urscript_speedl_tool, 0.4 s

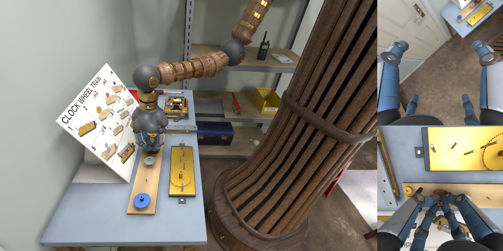R -112 527 541, 0 100 1, -69 1 -72, 8, tips 0 -14 179, 14 0 180, 0 14 180, -15 0 179. L 317 -7 -9, -51 86 -2, -8 -2 100, 195, tips 0 110 179, 110 0 179, 0 -110 179, -110 0 179. Camera 575, 4 61 79, 100 -6 0

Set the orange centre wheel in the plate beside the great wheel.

speedl(in_tool([0.044, -0.008, -0.148, 0.00, 0.00, 0.00]), a=5) # right
rq_move(255) # right
set_thumb([0.000, 0.015, -0.009]) # right
set_index([-0.021, 0.000, -0.014]) # right
set_middle([0.000, -0.021, -0.014]) # right
set_ring([0.020, 0.000, -0.014]) # right
speedl(in_tool([0.000, 0.000, 0.000, 0.00, 0.00, 0.00]), a=5) # left
rq_move(0) # left
set_thumb([0.000, 0.000, 0.000]) # left
set_index([0.000, 0.000, 0.000]) # left
set_middle([0.000, 0.000, 0.000]) # left
set_ring([0.000, 0.000, 0.000]) # left
